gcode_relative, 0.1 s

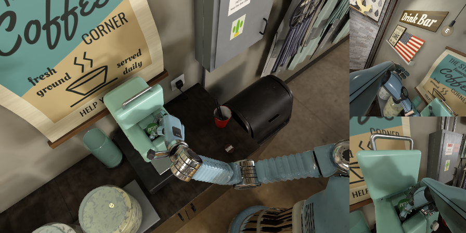R 646 -229 398, 66 4 -75, 6 -100 0, 18, tips 17 58 128, 16 116 127, 7 68 77, -9 64 58, -22 63 50. L 437 189 742, 23 -90 -37, -96 -28 7, 108, tips 16 -23 126, 25 -155 127, 7 -155 127, -11 -156 122, -28 -156 103. Camera 446 111 1190, 15 -44 -88, -98 -16 -9

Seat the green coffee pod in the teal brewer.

T1 G91 G1 X-0.8 Y1.0 Z2.0 A0.0 B0.0 C0.0 S16.2
T1 M100 (thumb) 1.0 -4.0 0.0
T1 M100 (index) 0.0 5.0 1.0
T1 M100 (middle) 0.0 0.0 2.0
T1 M100 (little) -0.8 0.1 1.3
